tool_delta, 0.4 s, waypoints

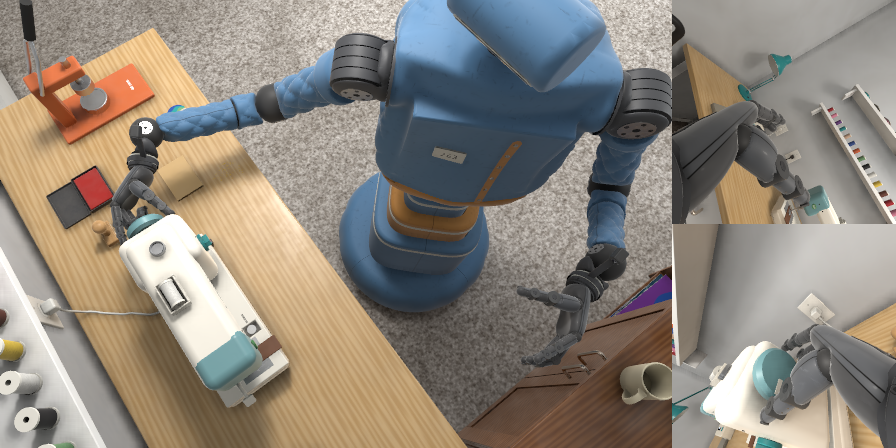R -390 980 342, 59 3 -81, -81 10 -58, 62, tips 17 -7 124, 28 100 125, 6 43 74, -13 40 66. L 347 887 126, -98 -17 -11, -10 -7 99, 96, tips 17 13 122, 29 -106 124, 6 -107 125, -18 -107 121. Camera 1180, 0 94 33, 100 0 0

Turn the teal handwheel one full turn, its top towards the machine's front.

R500495501497516585499t500500500i500500500m500501499r500500500 L500500500500500500500
